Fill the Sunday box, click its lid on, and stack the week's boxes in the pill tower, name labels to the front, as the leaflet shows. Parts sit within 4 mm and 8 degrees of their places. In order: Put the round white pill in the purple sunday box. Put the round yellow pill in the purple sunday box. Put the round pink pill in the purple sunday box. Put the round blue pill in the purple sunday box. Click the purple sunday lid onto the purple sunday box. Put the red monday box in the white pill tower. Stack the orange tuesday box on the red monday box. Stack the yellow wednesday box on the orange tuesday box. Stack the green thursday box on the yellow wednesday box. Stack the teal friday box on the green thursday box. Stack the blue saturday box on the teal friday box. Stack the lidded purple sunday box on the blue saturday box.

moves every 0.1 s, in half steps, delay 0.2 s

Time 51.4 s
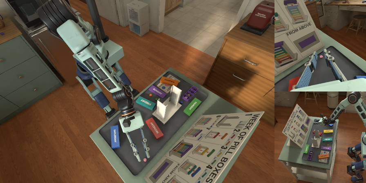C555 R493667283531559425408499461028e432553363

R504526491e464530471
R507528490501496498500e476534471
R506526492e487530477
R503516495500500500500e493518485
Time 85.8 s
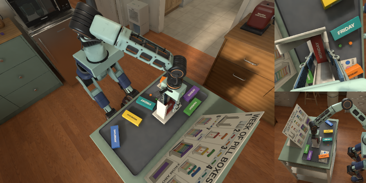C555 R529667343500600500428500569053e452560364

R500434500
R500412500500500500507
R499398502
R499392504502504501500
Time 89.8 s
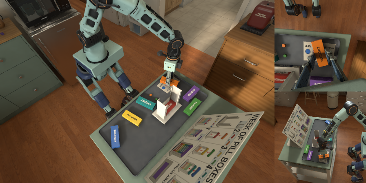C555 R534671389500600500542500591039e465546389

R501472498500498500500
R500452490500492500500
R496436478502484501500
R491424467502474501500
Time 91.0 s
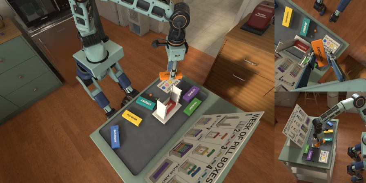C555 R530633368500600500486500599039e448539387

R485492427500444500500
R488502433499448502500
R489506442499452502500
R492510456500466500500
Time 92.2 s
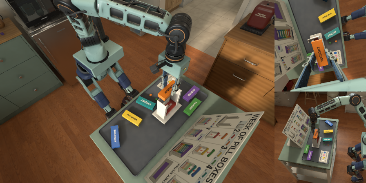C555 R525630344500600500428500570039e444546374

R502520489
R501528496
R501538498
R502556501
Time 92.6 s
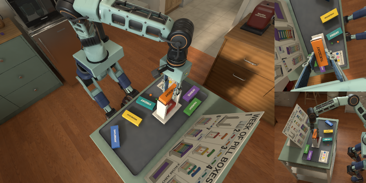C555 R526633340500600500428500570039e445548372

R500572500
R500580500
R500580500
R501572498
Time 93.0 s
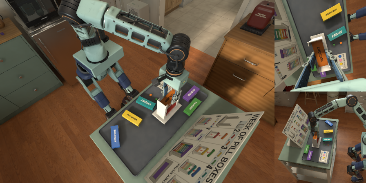C555 R526646340500600500428500570039e446551369

R500562500e508524481
R500540500e505516486
R498520499e502508494
R500508500e501504498
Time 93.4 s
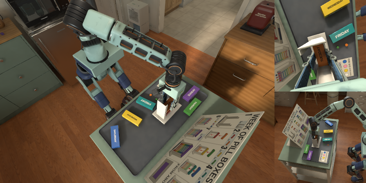C555 R526660340500600501428500570039e448557365

Re501502498
hold
R498500499499500502500
hold
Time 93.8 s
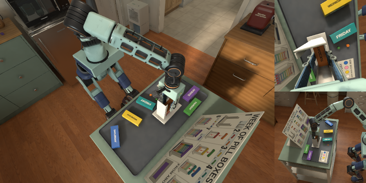C555 R526662340500600500428500570039e449558364

R500500500500500500514
hold
hold
hold
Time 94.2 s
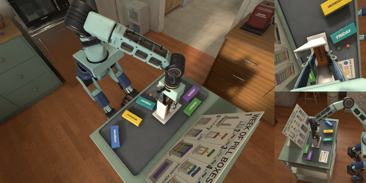C555 R526662340500600500428500570046e449558364

R500498500
R500488500
R500472500
R500446500
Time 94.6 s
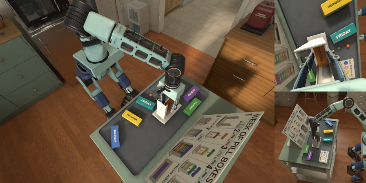C555 R526662340500600500428500570053e449558364

R500422500500500500507
R497406501
R493404500500506500500
R476410496500520500500
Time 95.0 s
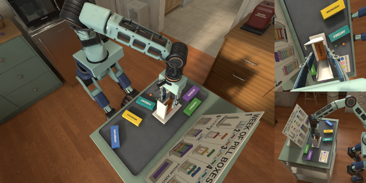C555 R526648340500600500428500570055e447553367

R458422491502536501500e467466526
R440448485502550501500e460466526
R429474483500558500500e457466531
R423494481500562500500
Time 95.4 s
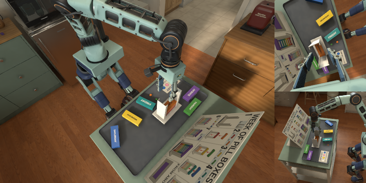C555 R520630339501600500443500582060e442546374

R423508481502564501500
R421528480502566501500
R425546482500564500500
R429564483500558500500
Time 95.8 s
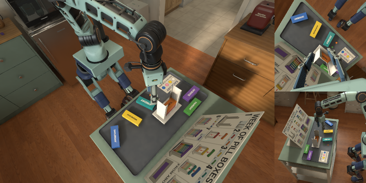C555 R503630335500600500486500599060e432539381

R435578485502552501500
R441586486502548501500
R446588487499544502500
R455582488499538502500
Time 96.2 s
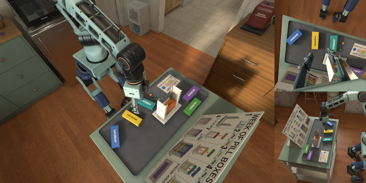C555 R488645331500600501529499596060e428537383

R465574491500530500500e496516473
R477556494498518499500e496514478
R488536497497508501500
R496516499
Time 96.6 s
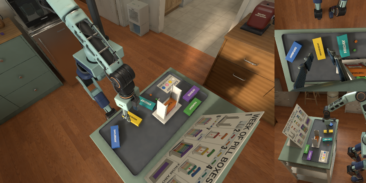C555 R479663329500600501553499585060e427540377

R500506500500500500500
hold
hold
R502512504
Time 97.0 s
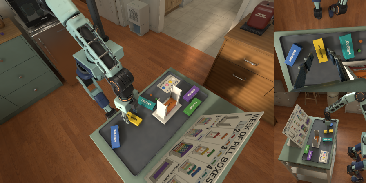C555 R479665329500600500555500584060e428541376

R503524507
R501532506
R500528500
R500516500
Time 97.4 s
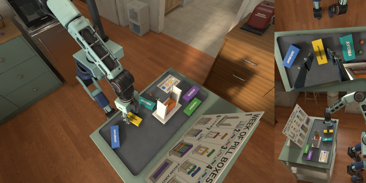C555 R479669330500600500554500584060e429542375

hold
hold
R500500500500500500468
hold
hold
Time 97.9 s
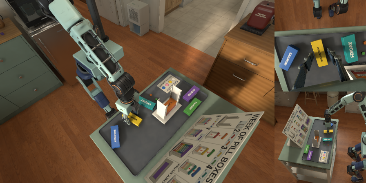C555 R479671330500600500554500584060e429543374

hold
hold
hold
hold
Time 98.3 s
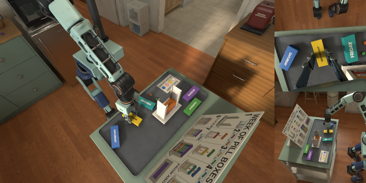C555 R479672330500600500554500584039e429543373

hold
R500488500
R500472500
R506448502500494500500
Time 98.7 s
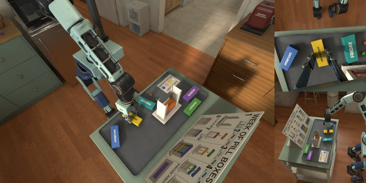C555 R479672330500600500554500584039e429543374

R514428505500490500500
R520412506500484500500
R526406508502478501500
R529406510502474501500
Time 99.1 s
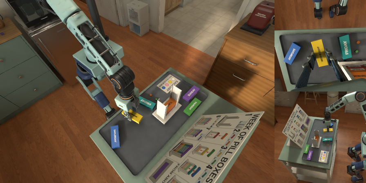C555 R480661330500600499551500586039e428539379

R532406510502472501500e495486525
R540412513502466501500e497492515
R552420516502456501500
R564442520500446500500
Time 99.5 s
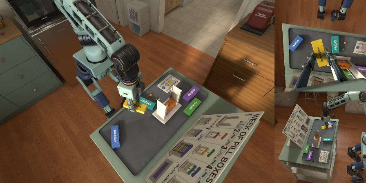C555 R486641332500600500535500594039e427535386

R573464521500440500500
R575486522500438500500
R575500522500436500500
R575506522501438498500
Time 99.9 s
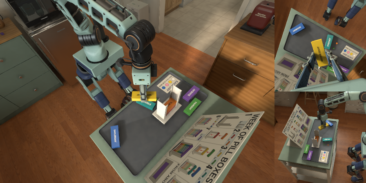C555 R499627336500600500497500600039e430535386

R573506521501440498500
R566506521500444500500
R560506519500448500500e532530471
R543508512500464500500
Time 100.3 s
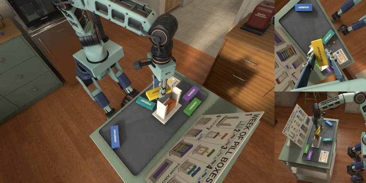C555 R515628341500600500452500588039e438541378

R524508507498480499500
R511504505499490497500
hold
hold
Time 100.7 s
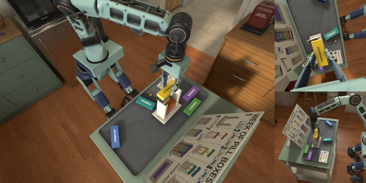C555 R525629344500600500428500570039e444546374

hold
R500500500
R502502494
R506504485
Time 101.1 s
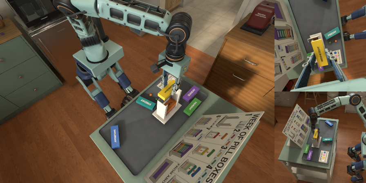C555 R525629344500600500428500570039e443546374

R505508482
R503514485500498500500
R503518492
R502522497
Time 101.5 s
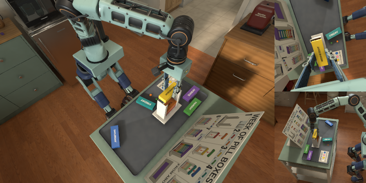C555 R526631341500600500428500569039e445548372

R501536498
R500554500
R500566500
R500570500
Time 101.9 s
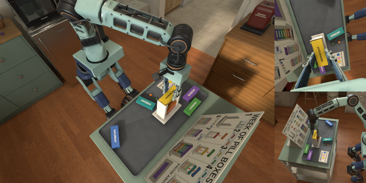C555 R526638340500600500427500569039e445549371

R500566500
R500558500
R500542500e505518486
R498524499e502512489
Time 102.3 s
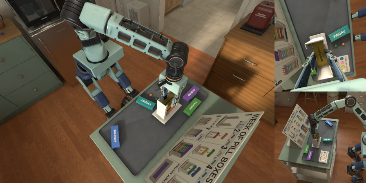C555 R527652340500600500427500569039e447553367

R498512499e502506494
hold
hold
hold
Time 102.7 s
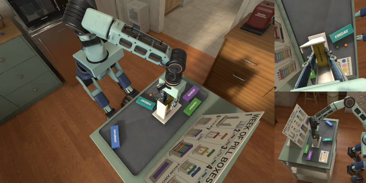C555 R527657340500600500427500569039e448556365

R500500500499500502514
hold
hold
hold
hold
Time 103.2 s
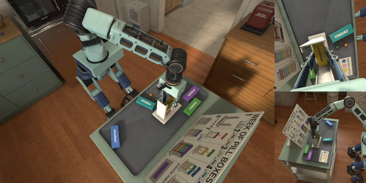C555 R527657340500600500427500569052e448556365

hold
R500494500
R500482500
R504460501
R511436502
R519420504500500500507
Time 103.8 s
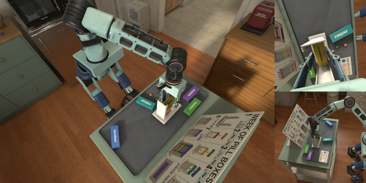C555 R527656340500600500427500569053e448555366

R527410504
R535408505
R549410507
R562430509
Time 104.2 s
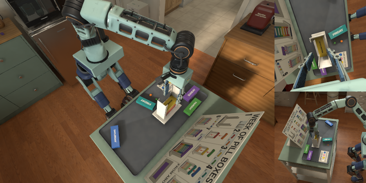C555 R530639341500600500428500569060e449552370

R572462508
R573504507500500500500
R569544506
R555574504e550554491
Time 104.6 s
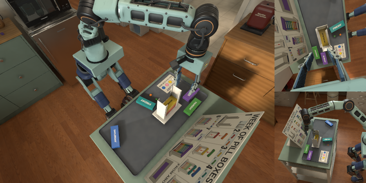C555 R543624342500600500428500569060e460555373

R544592503e533550487
R532600503
R525600503
R521596502
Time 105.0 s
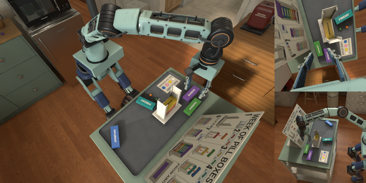C555 R556641343499600500428499569060e474569371

R517590500
R513572502
R507546500
R503524499
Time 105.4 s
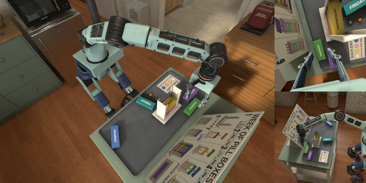C555 R560659344499600500428499569060e477576369

R501510498
hold
hold
hold
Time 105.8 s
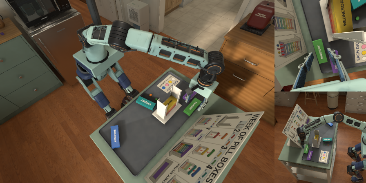C555 R561666344500600500428500569060e478579369

hold
R502510504
R504520505
R502528504
R502524501
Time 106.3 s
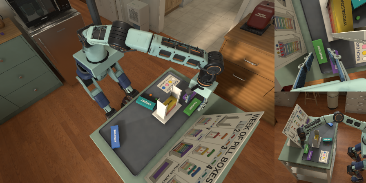C555 R561667344500600500428500569060e478579369

R500516500
hold
hold
R500498500500500500468
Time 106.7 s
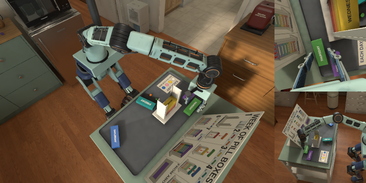C555 R561671345500600500428500569060e479581369

hold
hold
hold
hold
hold
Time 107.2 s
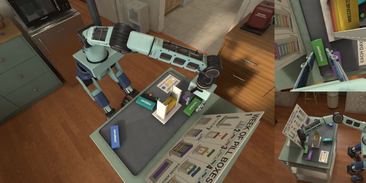C555 R561671345500600500428500569040e479581369

hold
hold
R500488500
R499472502
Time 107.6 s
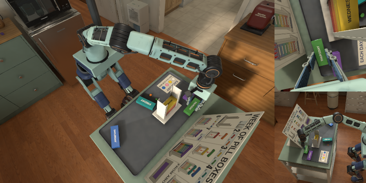C555 R561671345500600500428500569039e479581369

R494448501e488480499
R488428499
R484412499
R480404501
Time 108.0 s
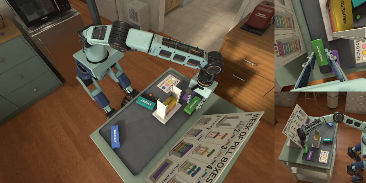C555 R561665345500600500428500569039e478578369

R476400500
R471404500
R458412501
R441424501
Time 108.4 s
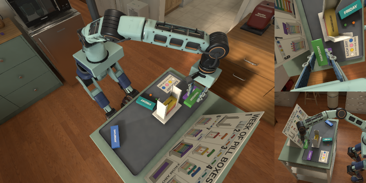C555 R557645345500600499428501569039e473568371

R421446499502502501500e423444498
R407468497
R407492497
R416504498
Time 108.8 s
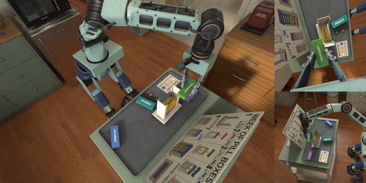C555 R544628345500600499428501569039e460556372

R441510498
R467508499
R486506500
hold
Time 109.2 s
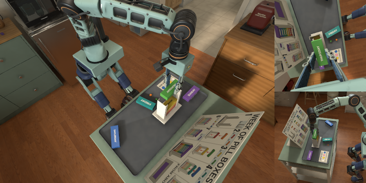C555 R527628344500600500428500570039e445547374

hold
hold
R505504489
R510510482
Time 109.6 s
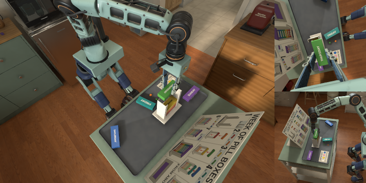C555 R525629344500600500428500570039e444546374

R510516482500498500500
R507520490
R502524497
R500534500
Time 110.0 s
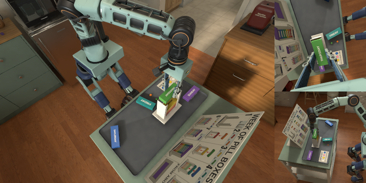C555 R527631341499600500428499569039e446548372

R500552500
R500568500
R500568500
R500556500e502518482
